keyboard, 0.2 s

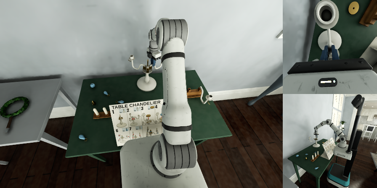R 91 601 736, 2 100 -1, 52 -2 -85, 11. Base. Head -10 54. Camera 1568, 0 81 59, 100 0 0

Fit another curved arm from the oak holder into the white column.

> z18
